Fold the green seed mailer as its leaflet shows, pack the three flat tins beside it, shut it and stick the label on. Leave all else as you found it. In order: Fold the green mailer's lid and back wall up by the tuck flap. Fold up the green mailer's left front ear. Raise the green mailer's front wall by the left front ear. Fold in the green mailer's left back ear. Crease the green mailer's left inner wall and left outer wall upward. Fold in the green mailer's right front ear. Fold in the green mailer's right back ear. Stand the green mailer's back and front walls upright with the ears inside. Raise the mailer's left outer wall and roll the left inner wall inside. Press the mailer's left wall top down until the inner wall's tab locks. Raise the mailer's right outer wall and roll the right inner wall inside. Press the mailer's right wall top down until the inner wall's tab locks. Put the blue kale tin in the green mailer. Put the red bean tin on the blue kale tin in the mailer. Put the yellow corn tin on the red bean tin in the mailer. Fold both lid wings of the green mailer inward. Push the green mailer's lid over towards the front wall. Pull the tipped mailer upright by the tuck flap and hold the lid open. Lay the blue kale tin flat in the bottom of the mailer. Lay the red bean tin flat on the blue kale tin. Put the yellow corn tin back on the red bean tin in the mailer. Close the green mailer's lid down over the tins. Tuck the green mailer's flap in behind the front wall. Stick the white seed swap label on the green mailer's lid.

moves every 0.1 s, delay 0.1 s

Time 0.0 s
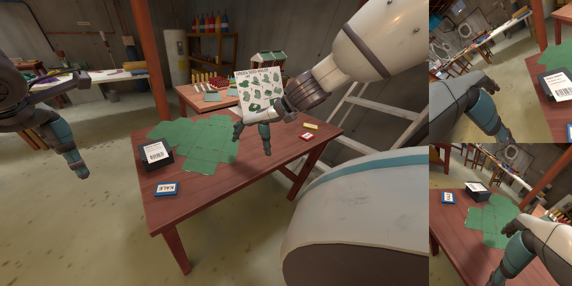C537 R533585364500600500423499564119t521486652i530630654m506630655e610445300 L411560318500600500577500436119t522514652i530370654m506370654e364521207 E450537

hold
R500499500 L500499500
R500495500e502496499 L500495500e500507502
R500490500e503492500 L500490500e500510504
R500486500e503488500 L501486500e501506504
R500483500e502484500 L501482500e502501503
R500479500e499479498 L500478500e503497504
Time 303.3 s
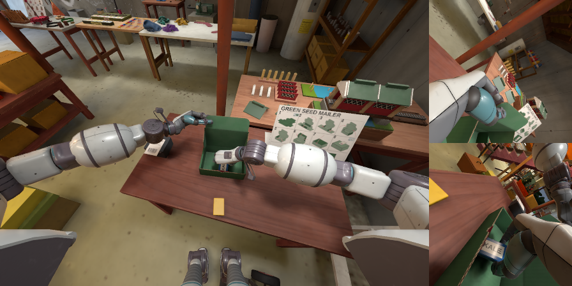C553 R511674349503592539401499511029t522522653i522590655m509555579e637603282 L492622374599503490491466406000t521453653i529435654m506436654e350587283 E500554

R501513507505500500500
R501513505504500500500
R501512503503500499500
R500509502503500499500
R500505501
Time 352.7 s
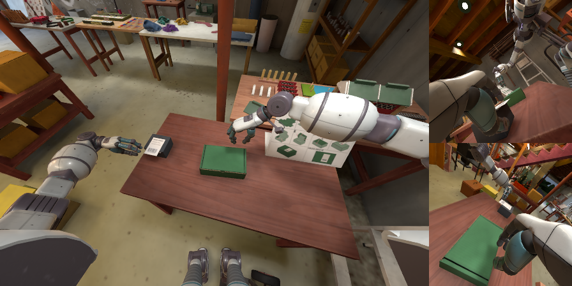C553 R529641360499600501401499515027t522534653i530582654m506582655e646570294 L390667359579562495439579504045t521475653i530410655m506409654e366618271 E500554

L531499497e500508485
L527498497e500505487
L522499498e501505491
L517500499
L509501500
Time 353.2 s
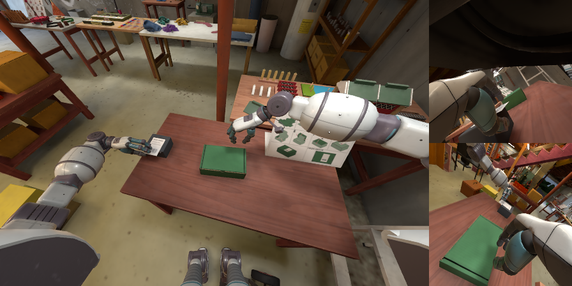C553 R529641360499600501401499515027t522534653i530582654m506582655e646570294 L404667358578562495438579504045t521475653i530410655m506409654e366622265 E500554

L503500500
hold
hold
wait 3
L500499500
hold
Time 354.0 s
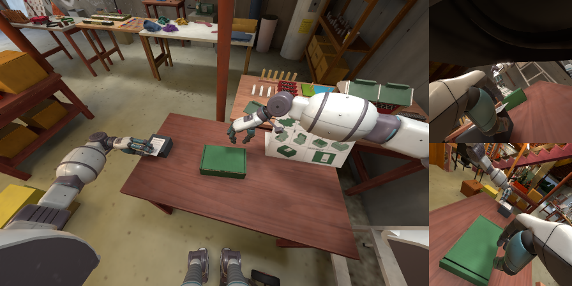C553 R529641360499600501401499515027t522534653i530582654m506582655e646570294 L406667358579562495439579504045t521475653i530410655m506409654e366623264 E500554

hold
hold
Lt500498501i500505500m500503500
Lt500496501i500506500m500505500
Lt500496500i500506500m500505500
Lt500495500i500506500m500505500
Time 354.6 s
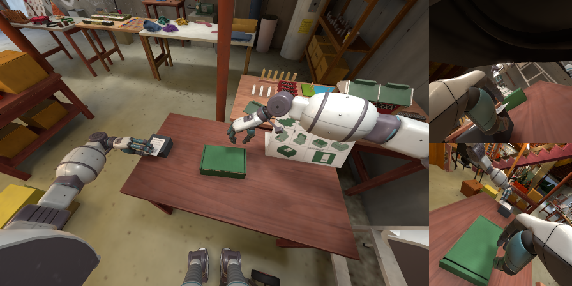C553 R529641360499600501401499515027t522534653i530582654m506582655e646570294 L406667358579562495439579504040t521473653i530414655m506412654e366622264 E500554

Lt500495500i500506500m500505500
Li500507500m500505500
Lt500495500i500507500m500505500
Lt500495500i500507500m500505500
Lt500495500i500507500m500505500
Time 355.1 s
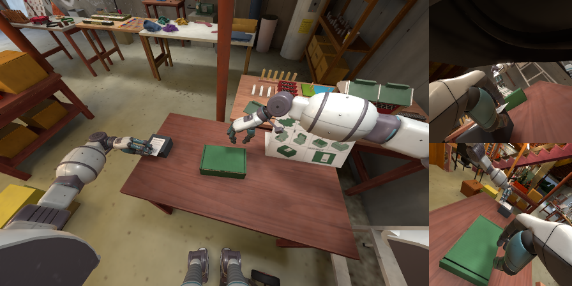C553 R529641360499600501401499515027t522534653i530582654m506582655e646570294 L406667358579562495439579504025t521466654i530423655m506420654e366622264 E500554

Lt500495500i500507500m500505500
Lt500495500i500507500m500505500
Lt500494500i500506499m500505500
Lt500494500i500502499m500505500
Lt500494500m500505500
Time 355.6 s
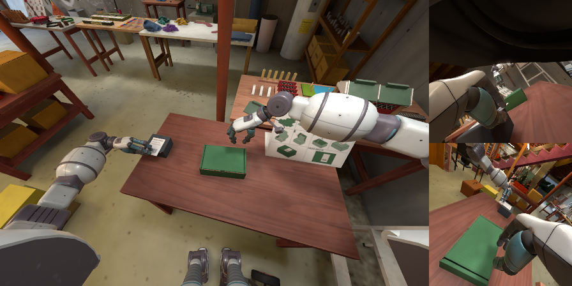C553 R529641360499600501401499515027t522534653i530582654m506582655e646570294 L406666358579562495439579504009t522459654i530432656m506427655e366622264 E500554

Lt500494500m500505500
Lt500494500m500501500
Lt500494497i499505498m500503498
L500501500t500494497
Lt500493497i500507498m500506498
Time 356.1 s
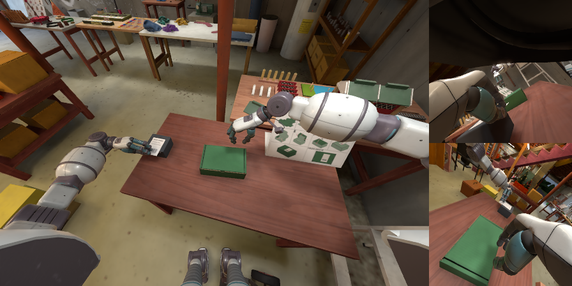C553 R529641360499600501401499515027t522534653i530582654m506582655e646570294 L405666358579561495439579504001t522452654i530433655m506430655e366622264 E500554

Li500506499
hold
hold
hold
hold
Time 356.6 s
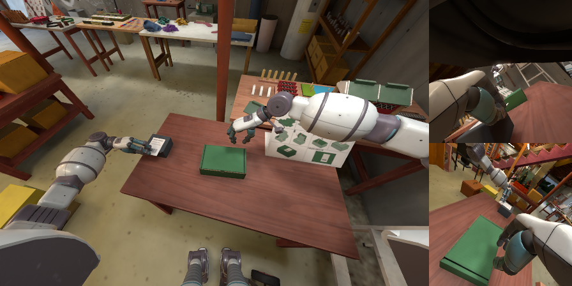C553 R529641360499600501401499515027t522534653i530582654m506582655e646570294 L405666358579561495439579504000t521452653i530434655m505431655e366622264 E500554

hold
hold
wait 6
R492501501 L500496500
R485503502 L500490500
R481503503500501500500 L500483500
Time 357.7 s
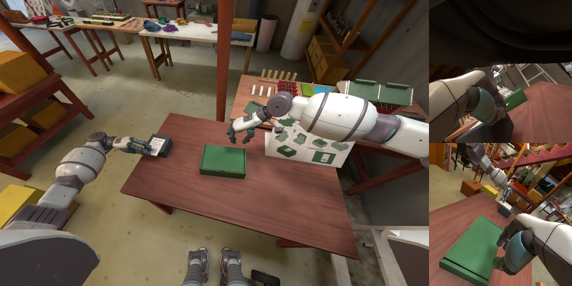C553 R528641360499600501401499515027t521534653i530582654m506582655e645570294 L405666358579561495439579504000t521452653i530435655m505432655e366622264 E500554

R482503503 L500478500t502492498i500506498
R489502501 L502470499
L507466498t502491498i500506498e488492490
L521472495e491496487
L538482493500499499500t502489497i499508497m501503499e499505485
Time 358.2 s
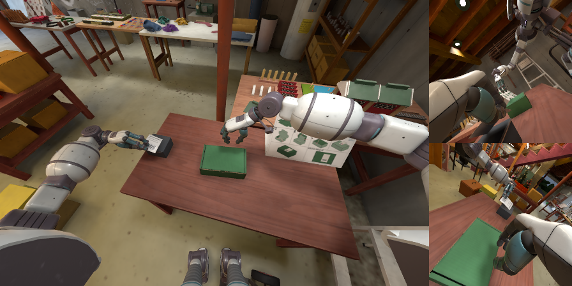C553 R521642361499600500401499516027t522534653i530582654m506582655e641573299 L407653358578562495438578504000t521451653i530435655m505433655e362619259 E500554

R500500500 L548492491e505512484
L551497490t502488496i499510496m501505498e508513486
L553501490500499498500t502487496e511514487
L553500490t502486495i500511495e512515489
R500501500 L552501490e513515490
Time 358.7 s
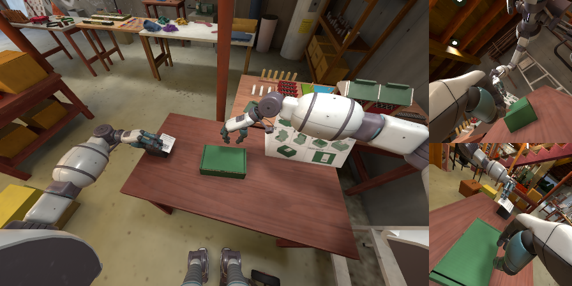C553 R521642361499600501401499516027t522534653i530582654m506582655e641573299 L430647353579562496439579503000t521451653i530435655m506433655e363624252 E500554

L553501490500499499500t502484494i499511495m500505497e514515492
L553499491500498499500e515514493
L553501490t502483494i499513495m500506497e516515494
L552501490500499498500t503482493e517515496
L552501490t503481493i500515494e518515497
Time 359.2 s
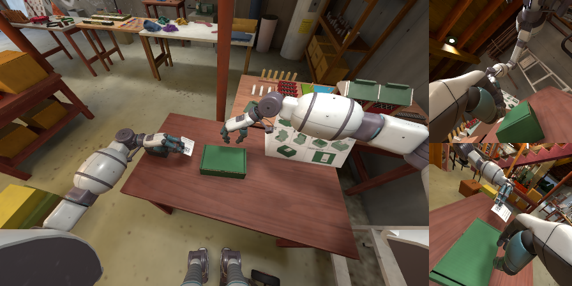C553 R521642361499600501401499516027t522534653i530582654m506582655e641573299 L458647348579561497439579502000t521450653i529435654m506433654e370631249 E500554

L553500490500499499500e519515498
L553500490t503479492i499515493m500507496e520514499
L552500490500498499500e521514500
L553500490t503478491i498516493m501508496e522514501
L553501490t504477491i498517493e523514502
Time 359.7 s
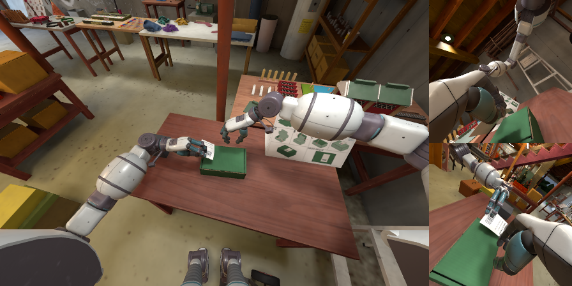C553 R521642361499600501401499516027t522534653i530582654m506582655e641573299 L488647343580560498440580501000t521450653i531436654m505433654e382640249 E500554

L552500491501499499500t504476490i499517492e524514503
L549502491t504475490i500518492m500508496e524513503
L545508491e524512501
L528513495t504473489i496518492m500509496e518509499
L511518498m501510495e511506496
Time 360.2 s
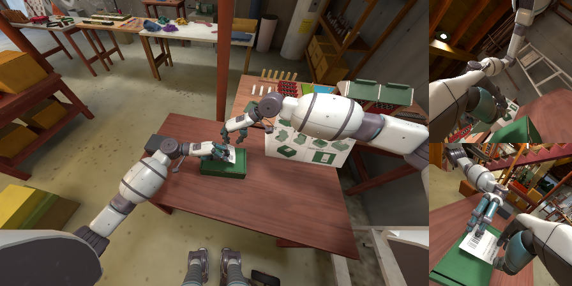C553 R521642361499600500401499516027t522534653i530582654m506582655e641573299 L512648338581559499441581500000t519447652i535441653m506434654e392645250 E500554

L501515499500499500500i494510495m501509496e504504495
L500505500t504482492i493508496m501508497
Lt504484493i494508496m500507497
Lt504486494i496509495
Lt505492497i499507497m501506497
